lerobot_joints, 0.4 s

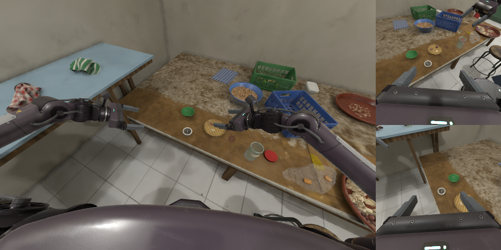R joints 30 61 -35 116 -45 -8 -112, 533 -129 415, 53 62 -58, 76 -65 0, 110. L joints 13 88 -25 110 -35 28 -121, 492 274 421, 40 -71 -57, -87 -49 0, 110. Torso joints 561. Base. Head 5 52. Camera 123 8 865, 62 5 -79, 9 -100 0
{"right_j1.pos": 30.3, "right_j2.pos": 60.9, "right_j3.pos": -35.2, "right_j4.pos": 115.9, "right_j5.pos": -44.8, "right_j6.pos": -8.5, "right_j7.pos": -112.1, "right_grip.pos": 100, "left_j1.pos": 13.2, "left_j2.pos": 88.1, "left_j3.pos": -25.0, "left_j4.pos": 109.6, "left_j5.pos": -34.6, "left_j6.pos": 28.4, "left_j7.pos": -121.0, "left_grip.pos": 100, "t1.pos": 560.7, "forward.pos": 0.0, "left.pos": 0.0, "turn_left.pos": 0.0, "pan.pos": 5.0, "tilt.pos": 51.9}

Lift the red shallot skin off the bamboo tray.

{"right_j1.pos": 30.3, "right_j2.pos": 61.0, "right_j3.pos": -35.2, "right_j4.pos": 115.9, "right_j5.pos": -44.8, "right_j6.pos": -8.3, "right_j7.pos": -112.1, "right_grip.pos": 100, "left_j1.pos": 12.6, "left_j2.pos": 89.0, "left_j3.pos": -25.2, "left_j4.pos": 110.3, "left_j5.pos": -33.0, "left_j6.pos": 28.1, "left_j7.pos": -120.0, "left_grip.pos": 100, "t1.pos": 560.7, "forward.pos": 76.1, "left.pos": -16.7, "turn_left.pos": -7.4, "pan.pos": 5.0, "tilt.pos": 51.9}
